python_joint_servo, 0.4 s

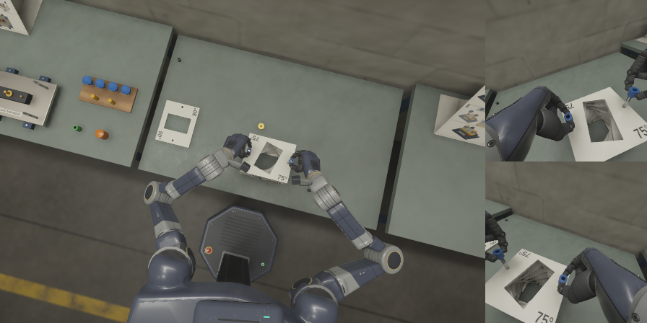R joints 50 75 -78 110 59 -67 66, 508 -91 247, 0 42 -91, 100 1 0, 5, tips 15 33 124, 16 59 125, 7 45 62, -10 43 56, -22 42 51. L joints 38 53 -57 110 45 -86 53, 506 83 246, 0 -42 -91, -100 0 0, 4, tips 16 -34 124, 16 -61 125, 7 -45 63, -10 -43 55, -22 -42 51. Torso joints 603. Base. Camera 344 69 1278, 11 2 -99, 25 -97 0
right.servo_j([0.871, 1.310, -1.359, 1.918, 1.036, -1.172, 1.156])
right.gripper.move(0.005)
right.move_thumb(0.015, 0.033, 0.124)
right.move_index(0.016, 0.059, 0.125)
right.move_middle(0.007, 0.045, 0.062)
right.move_ring(-0.010, 0.043, 0.056)
right.move_little(-0.022, 0.042, 0.051)
left.servo_j([0.671, 0.932, -0.991, 1.919, 0.787, -1.508, 0.930])
left.gripper.move(0.004)
left.move_thumb(0.016, -0.034, 0.124)
left.move_index(0.016, -0.061, 0.125)
left.move_middle(0.007, -0.045, 0.063)
left.move_ring(-0.010, -0.043, 0.055)
left.move_little(-0.022, -0.042, 0.051)
torso.move(0.603)
base.move(0.000, 0.000, 0.000)

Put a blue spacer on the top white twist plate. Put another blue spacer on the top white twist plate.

right.servo_j([0.875, 1.293, -1.374, 1.918, 1.017, -1.161, 1.154])
right.gripper.move(0.000)
right.move_thumb(0.016, 0.042, 0.121)
right.move_index(0.018, 0.050, 0.122)
right.move_ring(-0.011, 0.043, 0.056)
right.move_little(-0.021, 0.041, 0.051)
left.servo_j([0.679, 0.913, -1.003, 1.919, 0.773, -1.494, 0.919])
left.gripper.move(0.000)
left.move_thumb(0.016, -0.043, 0.122)
left.move_index(0.017, -0.051, 0.122)
left.move_ring(-0.010, -0.044, 0.055)
left.move_little(-0.021, -0.042, 0.051)
